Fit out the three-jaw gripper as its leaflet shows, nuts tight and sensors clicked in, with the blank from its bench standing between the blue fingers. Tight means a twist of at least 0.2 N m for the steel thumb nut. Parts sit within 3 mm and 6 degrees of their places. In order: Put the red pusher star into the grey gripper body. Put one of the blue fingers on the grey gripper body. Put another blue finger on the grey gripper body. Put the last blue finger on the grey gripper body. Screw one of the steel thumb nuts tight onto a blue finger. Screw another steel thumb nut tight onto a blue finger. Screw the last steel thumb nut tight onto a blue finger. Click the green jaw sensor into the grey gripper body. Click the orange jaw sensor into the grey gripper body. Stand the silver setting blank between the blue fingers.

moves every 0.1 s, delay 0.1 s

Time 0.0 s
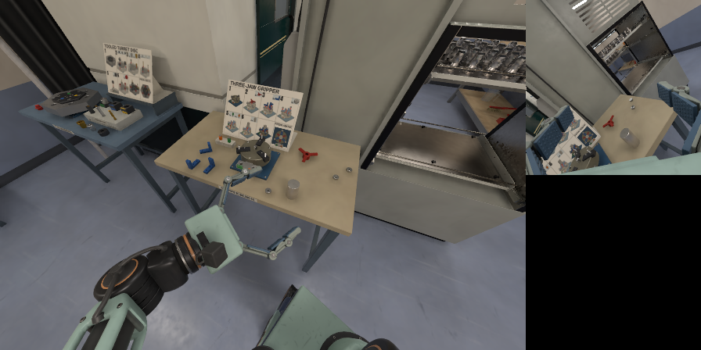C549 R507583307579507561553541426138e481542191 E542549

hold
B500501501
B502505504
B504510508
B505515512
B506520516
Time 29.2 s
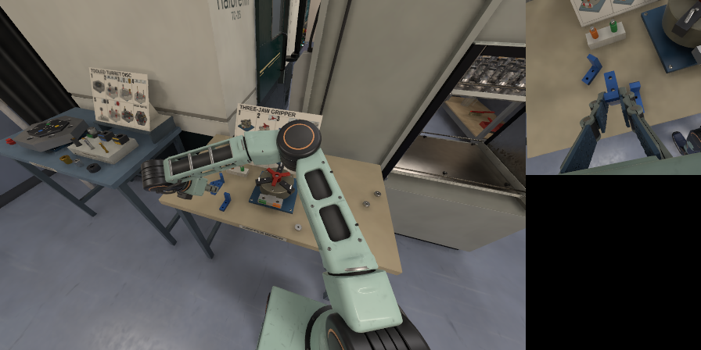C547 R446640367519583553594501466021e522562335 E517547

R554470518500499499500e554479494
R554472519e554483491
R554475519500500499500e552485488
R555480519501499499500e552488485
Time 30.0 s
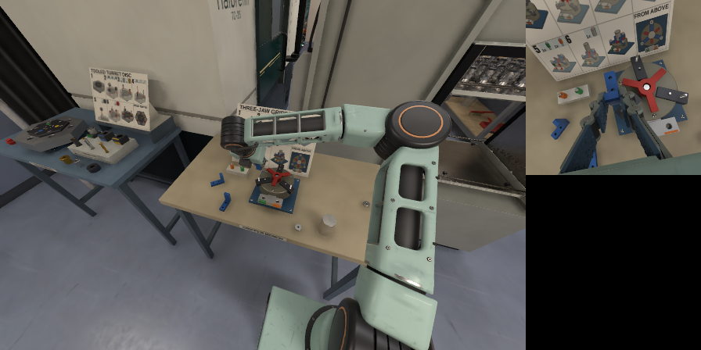C547 R498620385518582554595500469021e570550325 E517547

R540509514500500499500e529506488
R524512509
R510511503
R503508501
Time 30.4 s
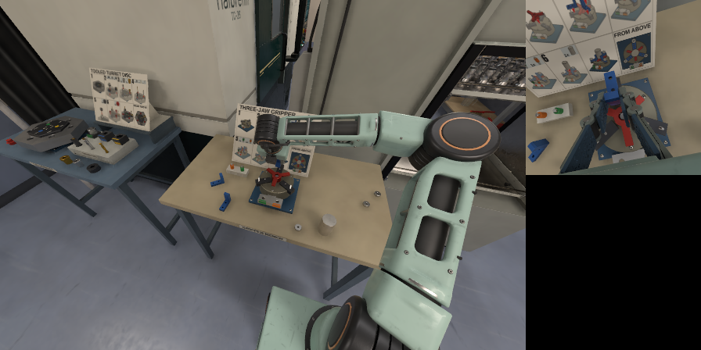C547 R515623391517582554595500470021e583552320 E517547

hold
hold
hold
R500501499500499500500
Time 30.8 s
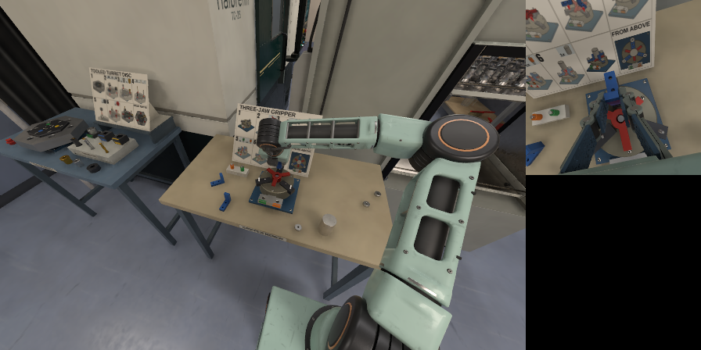C547 R516626391518582554595500470021e583553320 E517547

R500504499
R500508500
R499511500
R499513500
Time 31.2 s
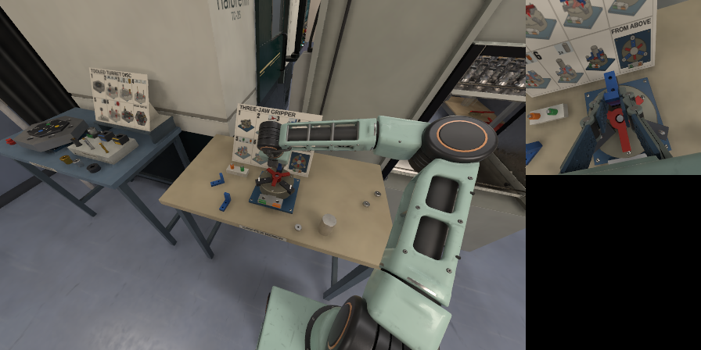C547 R516628391517582554595500470021e584553320 E517547

R500514500
R500511500
R500507500
hold
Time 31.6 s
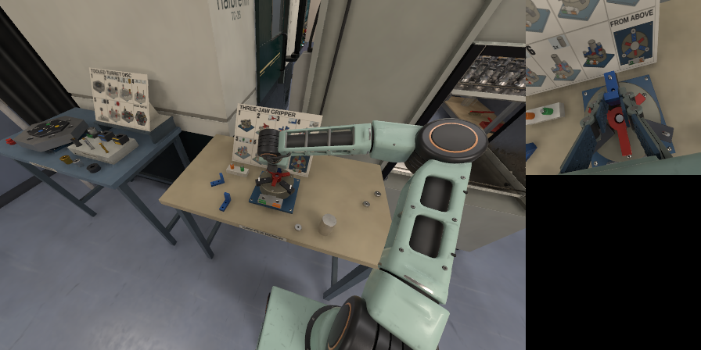C547 R516633391517582554595500470021e583556322 E517547

hold
R500502500500500500517
Re503504500
hold
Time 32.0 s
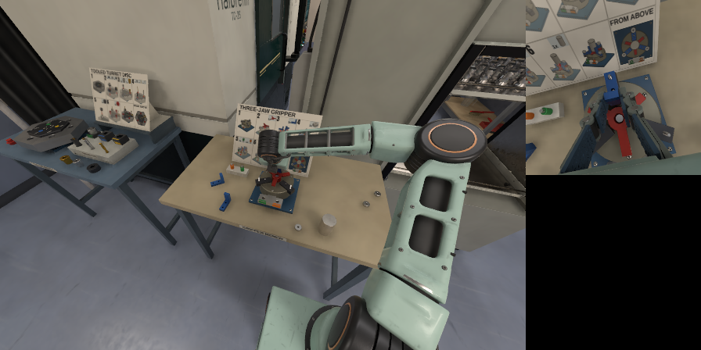C547 R516634391517582554595500470025e583556322 E517547

hold
hold
hold
R500496500
R500490500
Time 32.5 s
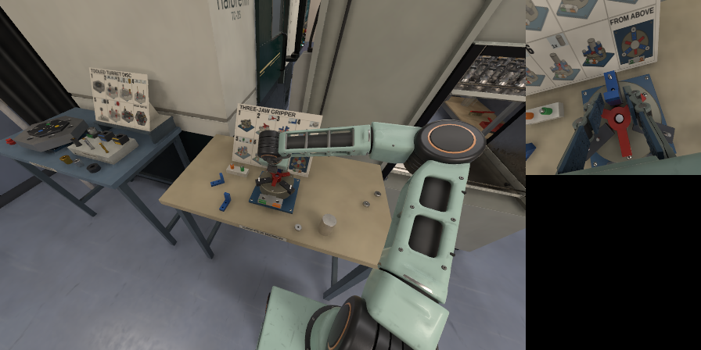C547 R516634391517582555596500470038e584556322 E517547

R498482500500499500500
R495475500500498500500e500492495
R484474499500495500500e496493498
R468481499500490500500e489495504
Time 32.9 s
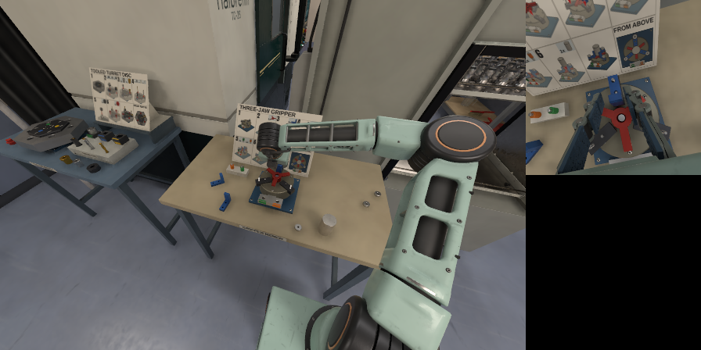C547 R515628391517582555596500471038e583553320 E517547

R454492500501485500500e482500511
R444505499501481500500e479507516
R441516498500480500500e476513519
R441522498500481500500e475517520
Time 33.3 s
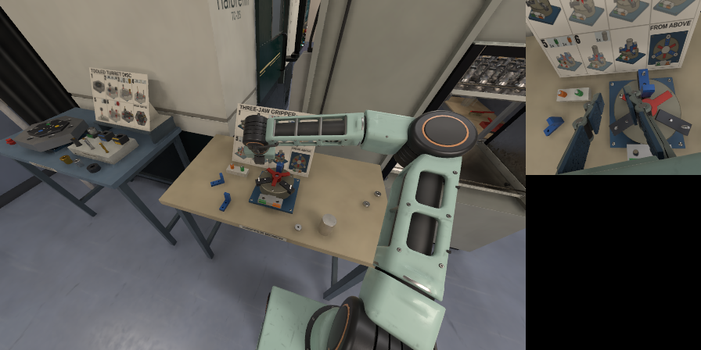C547 R496623391504582557600500493038e576553324 E517547

R441526499501481501500e474520520
R441528498501480501500e474522518
R446527498501481501500e475523516
R453526498501484501500e478521513
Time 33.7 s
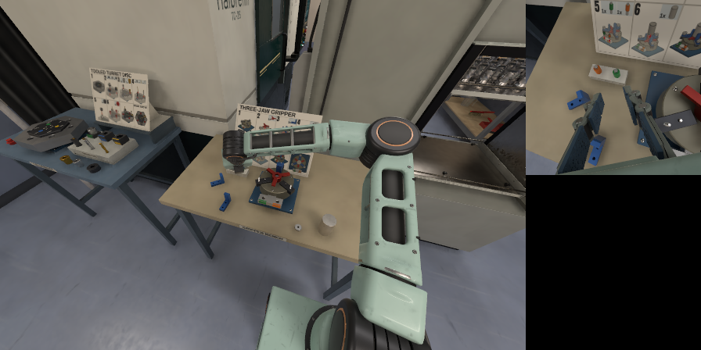C547 R473632390490582557598499518038e564562333 E517547

R465523498500488501500e483518510
R480517499500493501500
R491510500500496501500
R497504500
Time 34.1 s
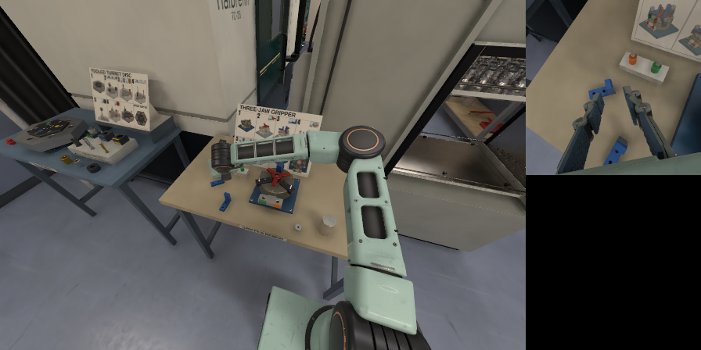C547 R455643389478582554592499538038e555569337 E517547

hold
hold
R498506504500501500492
R496513509
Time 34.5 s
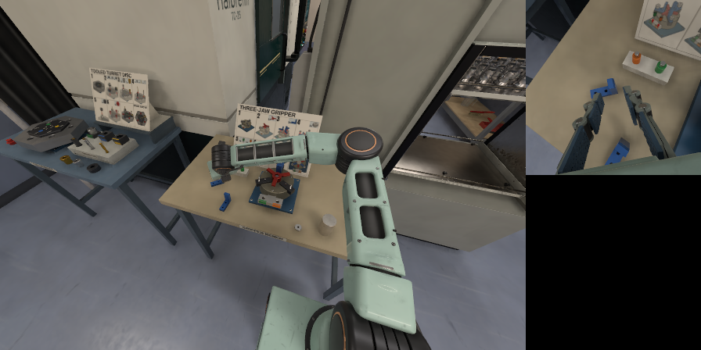C547 R454644389477581553591500541038e555570338 E517547

R493522514500501500500
R492525517
R492523515501501501500
R494516511
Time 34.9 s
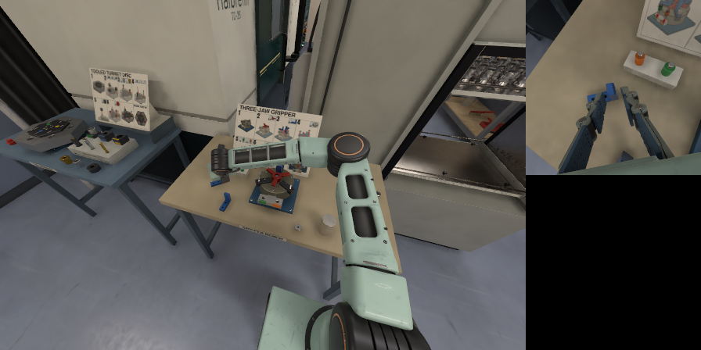C547 R451653395478582553592500539030e550575340 E517547

R497507505e496509502
R500502502
R501500501500500500500
hold
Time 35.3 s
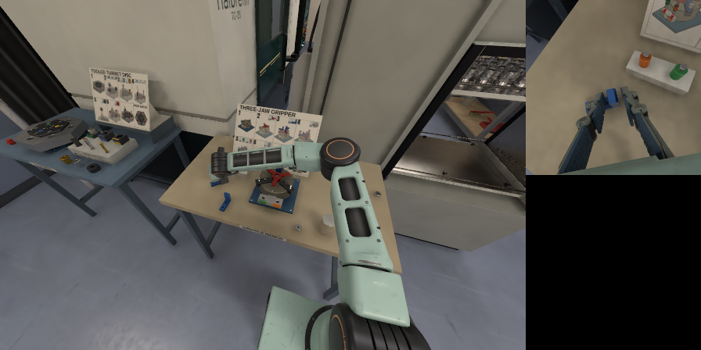C547 R449657398477581554592500538030e548579341 E517547

R500500500500500500470
hold
hold
hold
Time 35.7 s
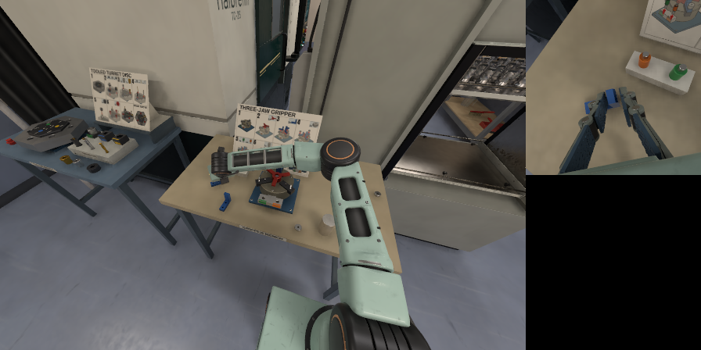C547 R449657398477581554592500539024e548579341 E517547

hold
hold
R500499500
R500493500
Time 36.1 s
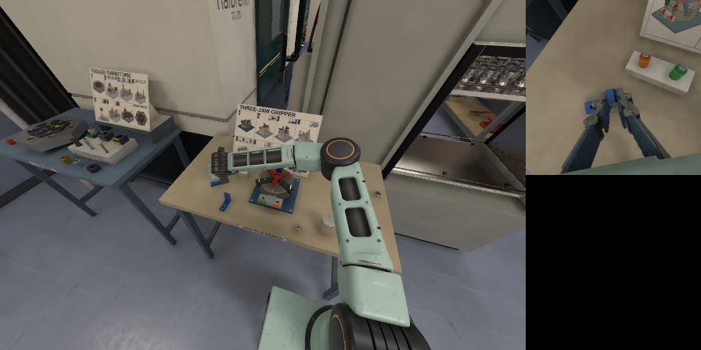C547 R449657398477581554592500539013e548579341 E517547

R501486499
R508475497500501500500
R518467495500502500500
R530461492500503500500e529476489
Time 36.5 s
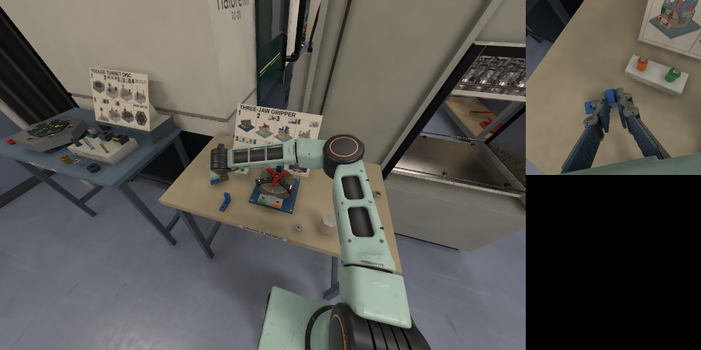C547 R451651397478581554593500538013e550575340 E517547

R540460489500504500500e537475485
R546460486499504500500e540474481
R549461486499504499500e542474477
R551466485499505499500e542476473
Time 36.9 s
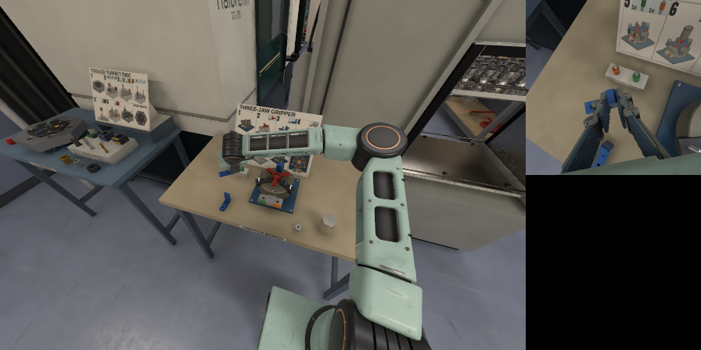C547 R467633393480581556594500533013e566564333 E517547

R553472485500505499500e542479470
R556482484500505500500e544486468
R555492484499505500500e543493468
R547503487499504500500e535499472
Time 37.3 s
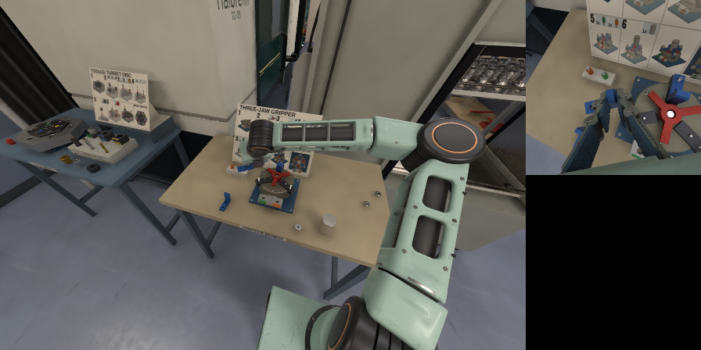C547 R490621386484580557596500527013e585555320 E517547

R535510490499503499500e524504481
R519513495500502499500e513505491
R507511498
R501506499
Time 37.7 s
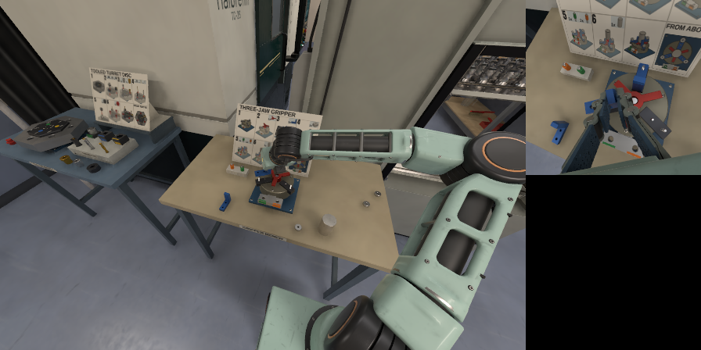C547 R506624382487581558597500522013e597556311 E517547

R500502500
hold
hold
R500501500
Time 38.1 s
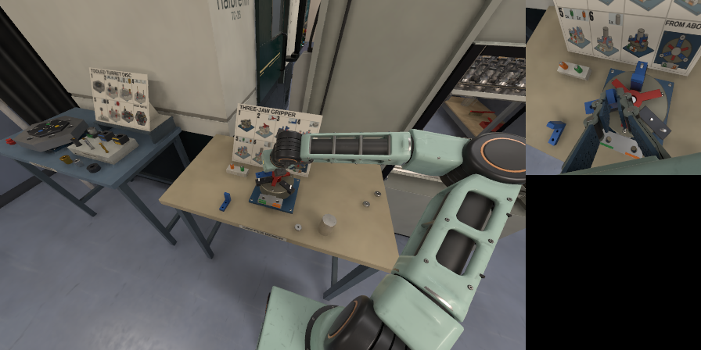C547 R506626382487581558598500522013e597556312 E517547

R500504500500501500500
R500508500
R500511500
R500513499
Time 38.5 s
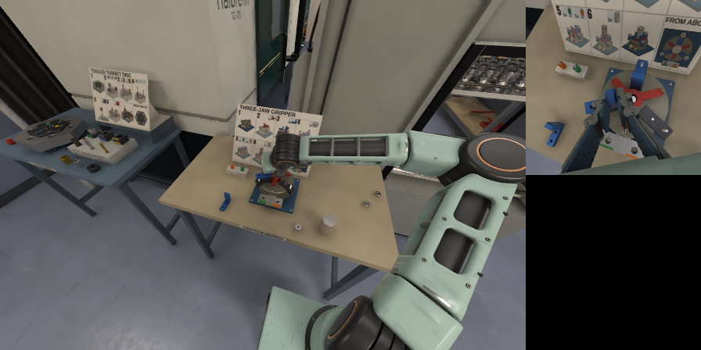C547 R506628382488581558598500521013e597557312 E517547

R500513500
R500510500
R500506500
R500503500
